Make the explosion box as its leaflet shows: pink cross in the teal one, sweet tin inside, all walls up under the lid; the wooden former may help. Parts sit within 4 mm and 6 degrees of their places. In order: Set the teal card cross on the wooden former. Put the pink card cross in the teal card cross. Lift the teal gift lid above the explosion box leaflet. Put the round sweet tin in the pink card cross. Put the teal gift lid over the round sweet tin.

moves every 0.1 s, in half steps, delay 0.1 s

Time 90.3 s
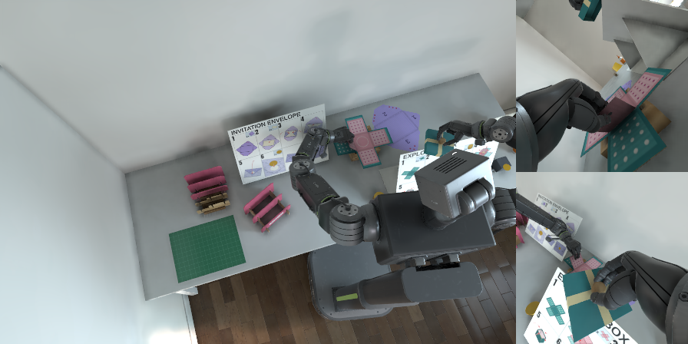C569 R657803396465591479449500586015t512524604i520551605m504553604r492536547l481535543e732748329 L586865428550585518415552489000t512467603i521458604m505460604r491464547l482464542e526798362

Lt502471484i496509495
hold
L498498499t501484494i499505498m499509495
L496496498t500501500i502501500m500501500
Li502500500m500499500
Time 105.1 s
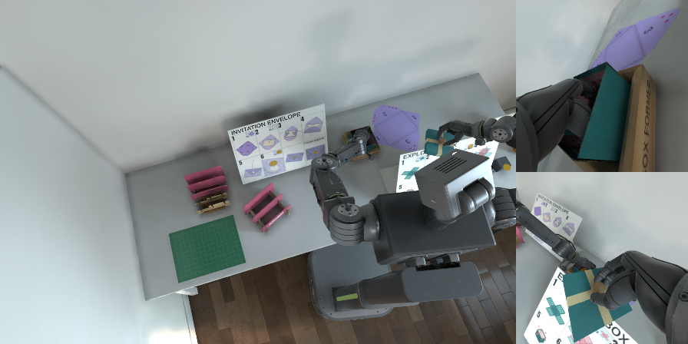C569 R657803396465591479449500586015t512524604i520551605m504553604r492536547l481535543e732748329 L603882433500599511447510416057t513496604i520426605m505426605r492467553l482467548e544800365

L496478498l500500502
L496466498t500499500l500500501
L496458498r500500501
L496446498r500500501
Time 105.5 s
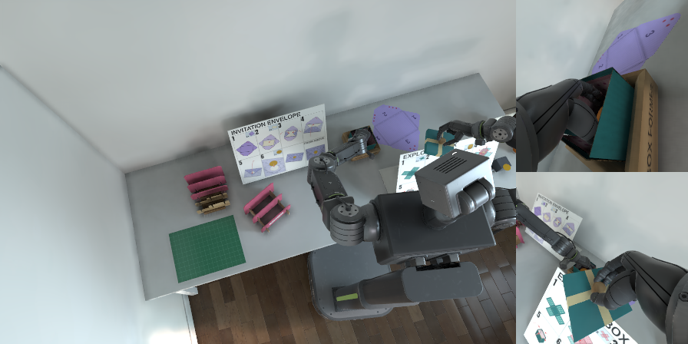C569 R657803396465591479449500586015t512524604i520551605m504553604r492536547l481535543e732748329 L603878433500599512447510416056t513495604i520426605m505426605r492467554l482467550e541798366

L499436497
L499430497
L499426497
L499430497e472462519
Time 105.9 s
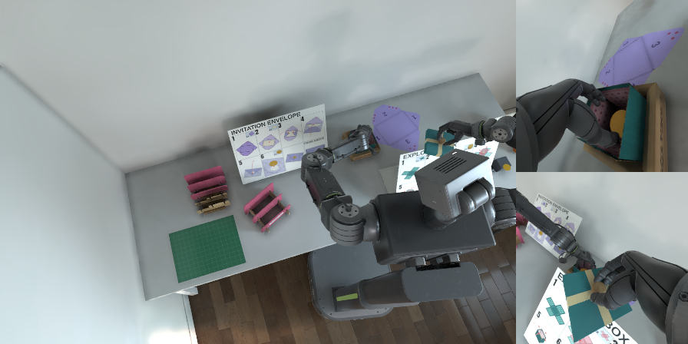C569 R657803396465591479449500586015t512524604i520551605m504553604r492536547l481535543e732748329 L603865433500599512447510416056t513495604i520426605m505426605r492467555l482467550e535794368

L496432498
L499448497
L497470496
hold
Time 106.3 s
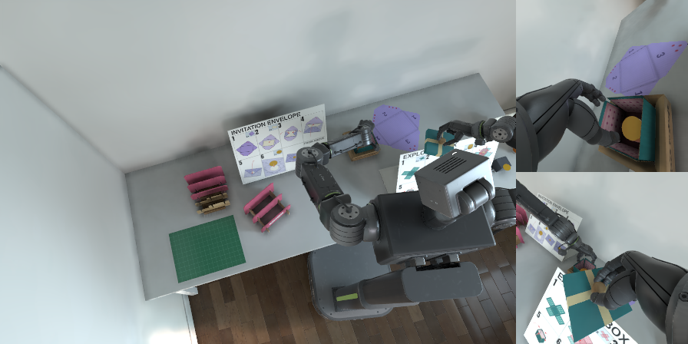C569 R657803396465591479449500586015t512524604i520551605m504553604r492536547l481535543e732748329 L603858433500599512447510416056t513495604i520426605m505426605r492467555l482467550e531789370

hold
hold
R484500505501496498500e493618501 L492478493
R466502516502494496500e477676517 L487458491501502498500
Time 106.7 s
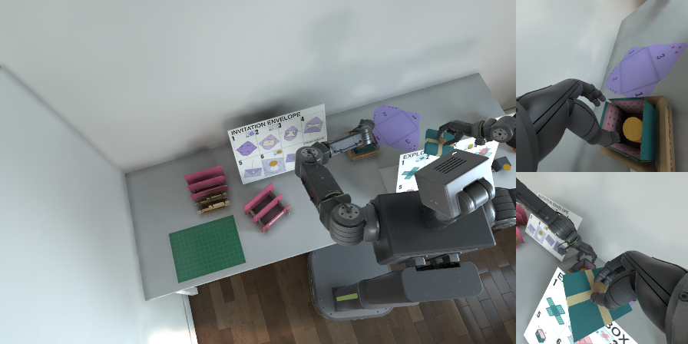C569 R656803396465591479449500586015t512524604i520550605m504553604r492536547l481535543e732751329 L603857432500599512447510416056t513495604i520426605m505426605r492467555l482467550e530789370

R448504529504492497500 L479444484502502496500
R425508541505488496500t502522492i498489496m500488495 L451450464507506492500
R405508553506484494500t501520493i498490496m500489495 L416464441509510487500
R388508560507480492500t502522492i498489496 L390472422514512483500
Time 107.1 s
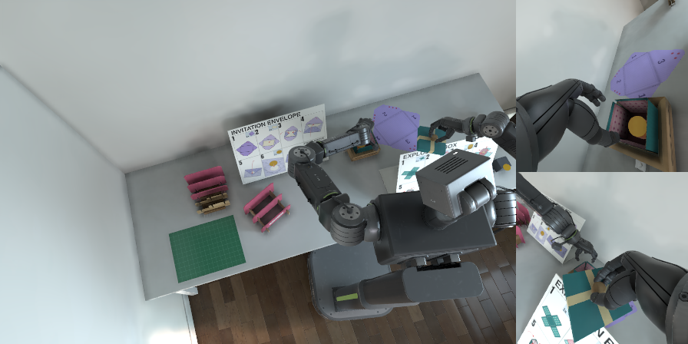C569 R647805402468592479443499582015t512524604i520550605m504553604r492536547l481535543e723780339 L597849428504599515445514418056t513495604i520426605m505426605r492467555l482467550e519786367

R382506563509478491500t502525490i498488495m500487494e405566621 L378478414515514481500
R382508563509478491500t503528489i498487495m500486493e411532618 L379478412515514481500
R387512562509478491500e418504610 L382480411515514481500
R393522563508480493500e418496601 L384480412515514481500
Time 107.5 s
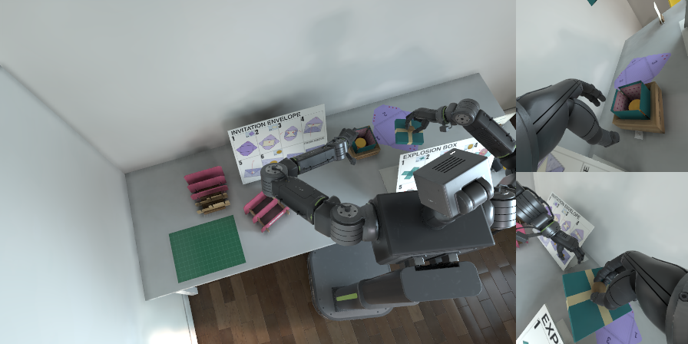C569 R627807413475595479433499574014t512524604i520550605m505553604r492536547l481535543e708789358 L577845414515596523441528424056t513495604i520426605m505426605r492467555l482467550e496784349

R399534561510478494500 L388480417514514483500
R406556556511478492500 L403484427513514484500
R417576548511478492500 L423488440511512488500
R437598536511480492500 L451494460
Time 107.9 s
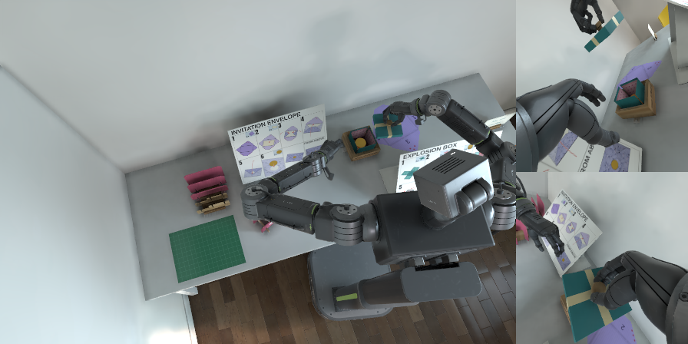C569 R609816423483597481423499563014t512524604i520550605m505553604r492536547l481535543e693790371 L560842401527592530439540432056t513495604i520426605m505426605r492467555l482467550e484779329

R453612527508480493500
R468622521507480495500
R474624515507482495500
R480616512507484495500
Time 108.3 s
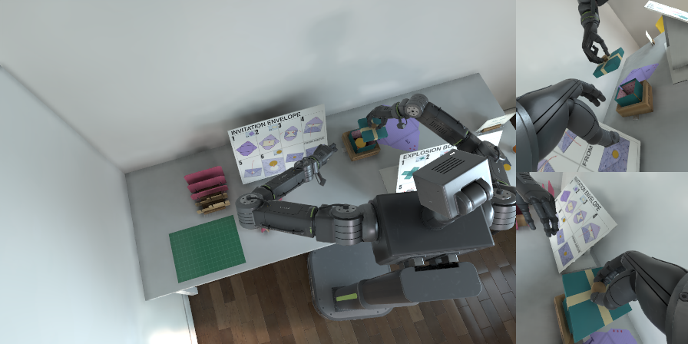C569 R602836427489598483416500554014t512524604i520550605m505553604r492536547l481535543e682796372 L558841399528591530438541433056t513495604i520426605m505426605r492467555l482467550e482778326

R485604508507488495500
R491586504505492498500
R497570501504496500500
R503546499
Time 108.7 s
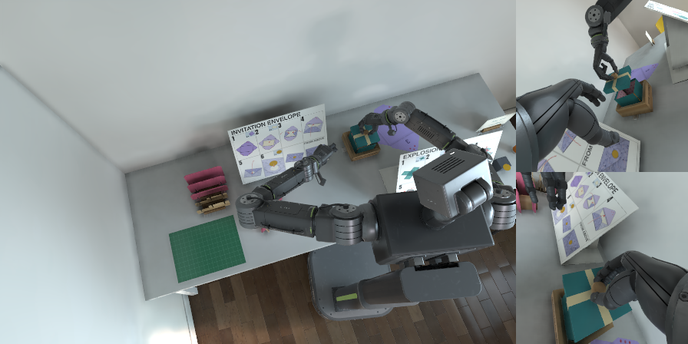C569 R600849428491598484413500549014t512524604i520550605m505553604r492536547l481535543e676800371 L558841399528591530438541433056t513495604i520426605m505426605r492467555l482467550e482778326

hold
Rt503525490i498489495m500488494
Rt502519494i498492497m500490496
L501498498
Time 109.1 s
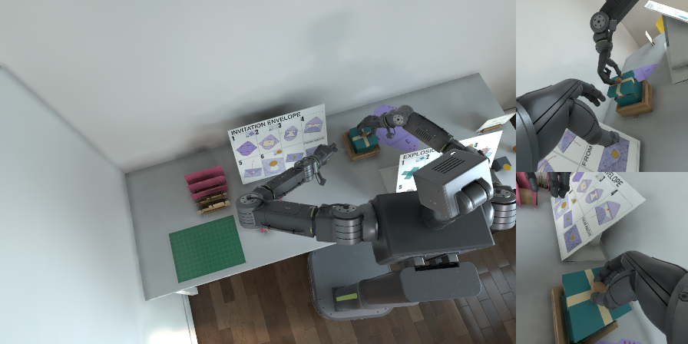C569 R600852428491598485413500549015t512524604i520550605m505553604r492536547l481535543e675801371 L558841399528591530438541433056t513495604i520426605m505426605r492467555l482467550e482778326

hold
Rt502520493
hold
R504498500 L505498498
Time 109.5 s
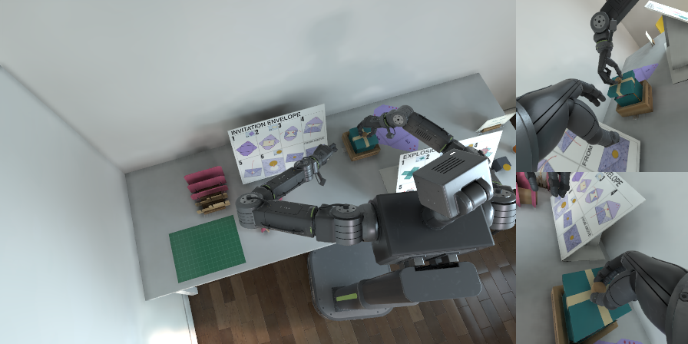C569 R600852429491598485413500549015t512524604i520550605m505553605r492536547l481535543e675801371 L558841399528591530438541433056t513495604i520426605m505426605r492467555l482467550e482778326

R506498501
hold
hold
hold
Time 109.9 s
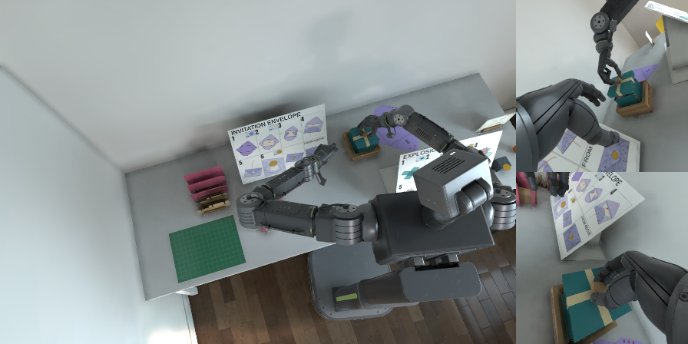C569 R601852429491598485413500549015t512524604i520550605m505553605r492536547l481535543e676801371 L558841400528591530438541433056t513495604i520426605m505426605r492467555l482467550e482778326

hold
R502510496
R502520496
R503526499
R505524503
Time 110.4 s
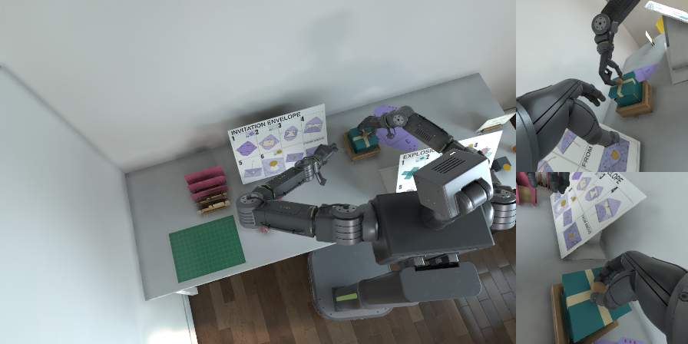C569 R601855429491598485413500549015t512524604i520550605m505553605r492536547l481535543e675802370 L558841400528591530438541433056t513495604i520426605m505426605r492467555l482467550e482778326

R507516508
R509506512
R512502516499500502500
R512502516496500503500
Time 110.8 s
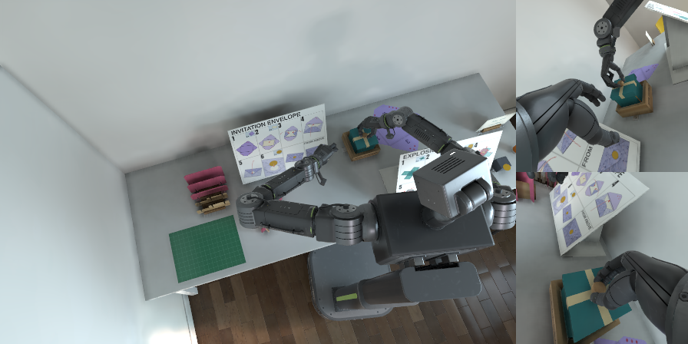C569 R602857431491598484413500549015t512524604i520550605m505553605r492536547l481535543e673802371 L558841400528591530438541433056t513495604i520426605m505426605r492467555l482467550e482778326

R512506516487500507500
R512510516478500511500
R511514513474500515500t503521493i498490497m500489495
R509514509474500515500t503524491i498489496m500488494
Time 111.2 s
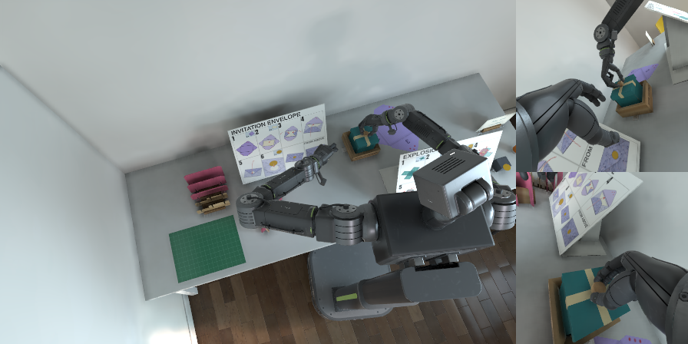C569 R604858434486596475413500549015t512524604i520550605m505553605r492536547l481535543e669800373 L558841399528591530438541433056t513495604i520426605m505426605r492467555l482467550e482778326

R504514502480500512500t503527489i498487495m500486493
R500512496486500508500t503528488i498487494m499486493
R498512492
R498510492t502520493i498491496m498490495
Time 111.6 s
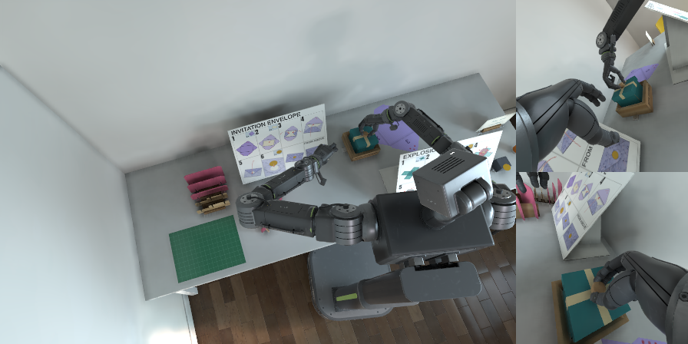C569 R604861434480592465413500549014t512524604i520550605m505553604r492536547l481535543e663799375 L558841400528591530438541433056t513495604i520426605m505426605r492467555l482467550e482778326

R499510493t502519494i498491497
R500510496
R502508496i498491497
hold
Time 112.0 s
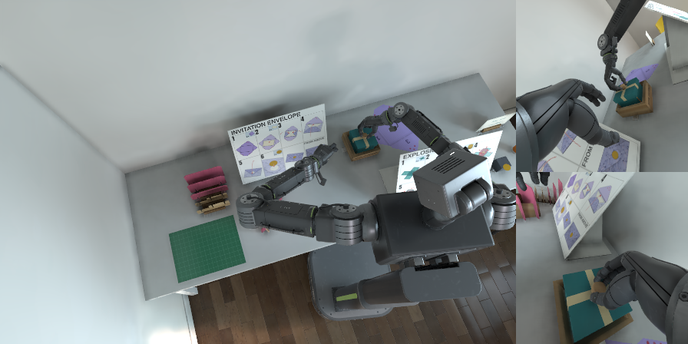C569 R603863433480592465413500549015t512523604i520550605m504553604r492536547l481535543e662800375 L558841399528591530438541433056t513495604i520426605m505426605r492467555l482467550e482778326

hold
Rt502523492i498490496m500489495
Rt503525490i498488495m500488494
Rt503528489i498487495m500486494
Rt501515496i499493498m500493497
Rt500499500i500501500m500500501
Rt500499500m500501500
Rt500498500i500502500m500502500
Rt500498500i500502500
Rt500498500i500503500m500503500
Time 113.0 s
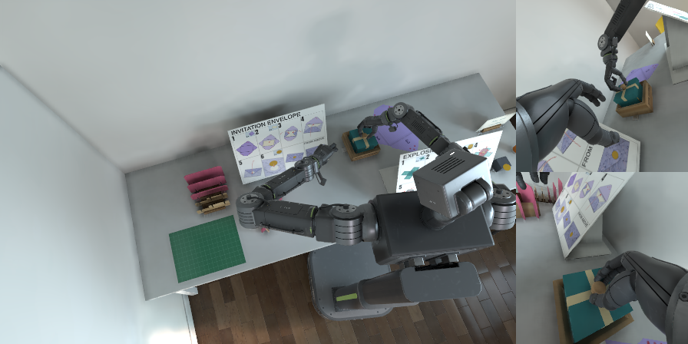C569 R603863433480592465413500549020t512521605i520553605m504555604r492536547l481535543e662800375 L558841400528591530438541433056t513495604i520426605m505426605r492467555l482467550e482778326

Rt500493500i500511500m500509500r500499503l500499503
Rt500491500i500513500m500512501
Rm501509501r500498506l501498505
Rr500500503
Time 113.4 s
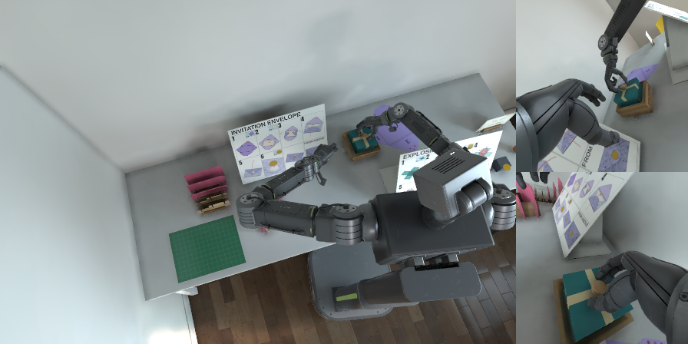C569 R603863433480592465413500549040t512513605i520566605m505566605r492534551l482533547e662800375 L558841400528591530438541433056t513495604i520426605m505426605r492467555l482467550e482778326

Rr500500503l500500502
Rr500500502l500500501
R501490498499500502500l500500501
R502474496r500500502
R503458495t500501500r500500501l500500501
